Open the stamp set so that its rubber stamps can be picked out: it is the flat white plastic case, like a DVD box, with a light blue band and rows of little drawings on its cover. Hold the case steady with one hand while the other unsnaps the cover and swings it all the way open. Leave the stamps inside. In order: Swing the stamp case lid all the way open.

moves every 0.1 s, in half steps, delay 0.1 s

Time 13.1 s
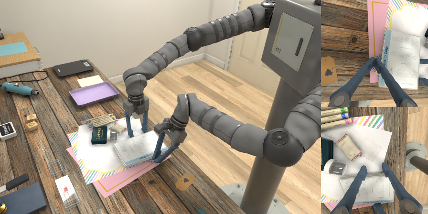C533 R482680469501600497584500554049e541594526 L501680429459590486452491587000e581610374

R506500487 L494500511
R506500491497500504500 L497500508
R508498491495500507500
R507498493492498511500
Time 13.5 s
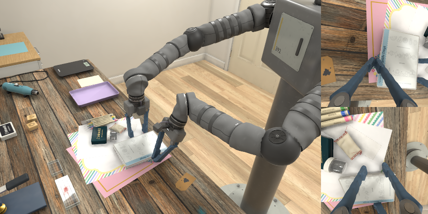C533 R482681468499600497584502553050e541594527 L501680430459590486452492587000e580610375

R507494493490500512500
R508494489490504508500 L495500507
R511496484493508507500 L494500511
R514498480495510503500 L493500515
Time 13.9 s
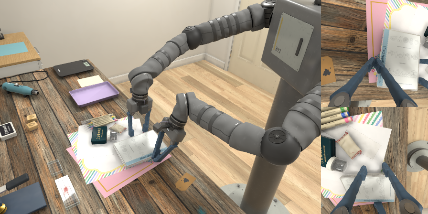C533 R482680468493599493586510550050e540595535 L501680430459590486452492587000e580610375

R516500477 L490502521
R517500473 L489502525502500500500
R518498469 L490502531
R521498465 L490504533
